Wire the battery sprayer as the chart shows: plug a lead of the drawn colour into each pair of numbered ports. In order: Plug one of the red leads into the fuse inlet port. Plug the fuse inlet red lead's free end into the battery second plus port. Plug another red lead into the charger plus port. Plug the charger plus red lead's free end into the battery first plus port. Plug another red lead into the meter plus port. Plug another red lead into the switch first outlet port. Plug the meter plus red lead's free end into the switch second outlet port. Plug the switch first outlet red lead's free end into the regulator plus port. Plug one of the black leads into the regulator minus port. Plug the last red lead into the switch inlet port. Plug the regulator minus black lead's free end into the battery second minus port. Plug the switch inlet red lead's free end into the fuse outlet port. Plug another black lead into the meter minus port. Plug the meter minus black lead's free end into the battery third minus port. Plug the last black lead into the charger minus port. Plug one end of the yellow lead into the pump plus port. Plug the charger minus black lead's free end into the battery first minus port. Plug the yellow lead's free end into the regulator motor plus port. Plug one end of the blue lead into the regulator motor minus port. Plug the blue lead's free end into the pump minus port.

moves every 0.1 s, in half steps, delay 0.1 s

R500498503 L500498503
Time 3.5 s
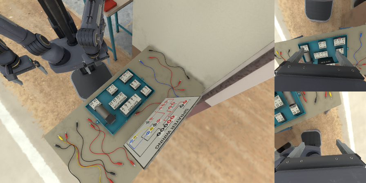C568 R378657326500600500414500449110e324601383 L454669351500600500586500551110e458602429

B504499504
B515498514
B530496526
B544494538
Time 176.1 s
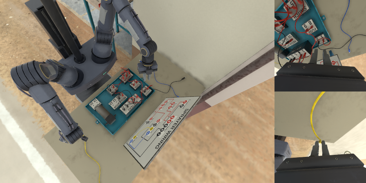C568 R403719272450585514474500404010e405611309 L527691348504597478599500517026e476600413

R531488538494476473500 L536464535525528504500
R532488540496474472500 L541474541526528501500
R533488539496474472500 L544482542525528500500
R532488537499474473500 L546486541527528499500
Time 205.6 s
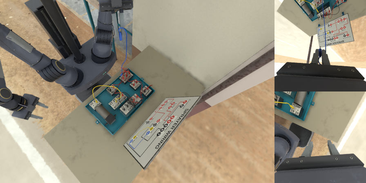C568 R384684288521598496478500403050e349604362 L485597338511572431599500516010e472600440

L415500419498516501500e491488436
L416500421498518501500e486490430
L415500419499518498500
L421502421499516498500
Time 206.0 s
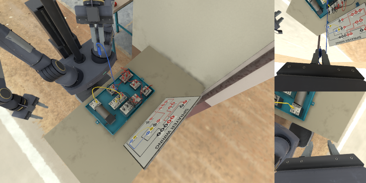C568 R384684288521598496478500403050e349604362 L468597320503571430600500504010e470598425

L420506419498516501500
L423512420498514501500
L424520419498514501500
L431532419498512501500
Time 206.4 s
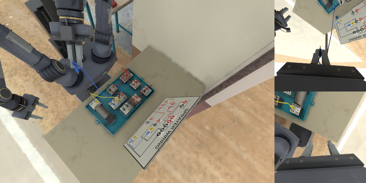C568 R384684288521598496478500403050e349604362 L451599303495571430600500493010e465599407

L441546421500508500500
L449558421500506500500
L455568424
L461572430
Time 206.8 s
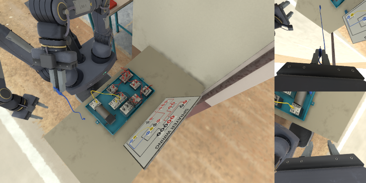C568 R384684288521598496478501403050e349604362 L438610285491572431599500487010e460603393

L464576433
L469578433
L471582436
L475590440500496500500
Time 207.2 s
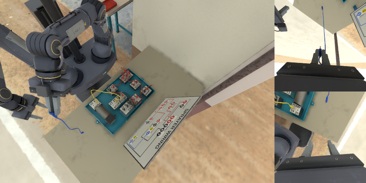C568 R384684288521598496478501403050e349604362 L431627270491572431599500487010e456608381

L482594453500490500500
L498600476502478499500
L517596506504470500500
L533588534504466500500
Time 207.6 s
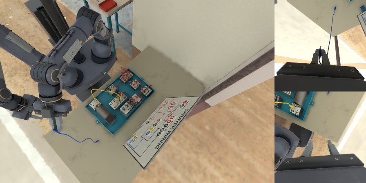C568 R384684288521598496478501403050e349604362 L428648261499573431600500498010e451611377

L543580552505462502500
L546570561507460501500
L547566563507462501500
L550566564507462501500
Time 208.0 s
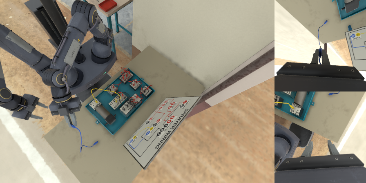C568 R384684288521598496478501402050e349604362 L437665272517575437597500526010e446606385

L551566565505460502500
L548564565506460503500
L548564565506460503500
L550564564506462503500
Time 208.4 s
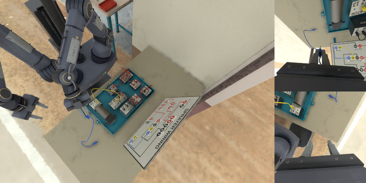C568 R384684288521598496478501403050e349604362 L448679285532579447585500552010e441605388

L551566565506462503500
L551566565505460504500
L548566565505460504500
L549568566505462504500
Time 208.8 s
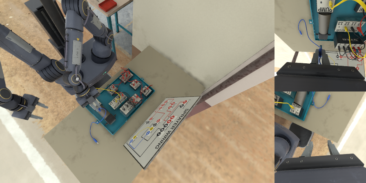C568 R384684288521598496478501403050e349604362 L458693298543581461567500574010e436606388

L548570565505464504500
L541574553502472503500
L532576540501482502500
L519564526501492502500
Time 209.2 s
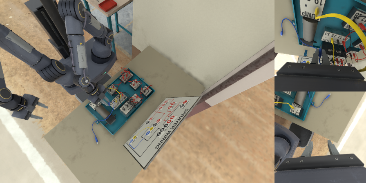C568 R384684288521598496478501403050e349604362 L468709310549583473548500587010e433609384

L509544516
L505524509
hold
hold
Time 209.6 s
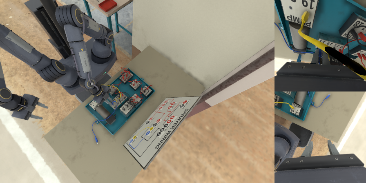C568 R384684288521598496478501403050e349604362 L470717313549584475547500588010e431612381

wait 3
R502500503
hold
hold
R501498502
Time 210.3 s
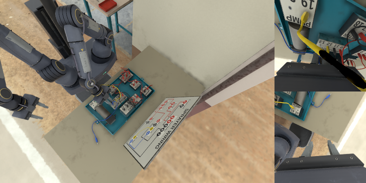C568 R384684288521598496478501403050e349604362 L470717312548584475547500588010e431611381

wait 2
L499500503499500498500
L499500503498500497500
L501504502
L502508503
L502510503
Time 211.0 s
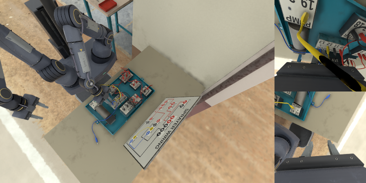C568 R384684288521598496478501403050e349604362 L470718312550583474547499588010e429612380

L499508503
L498508501
L501510502
hold
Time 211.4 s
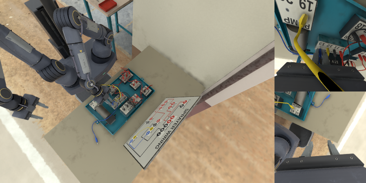C568 R384684288521598496478501403050e349604362 L469720313550583474547500588010e428613379

hold
hold
hold
L501510502
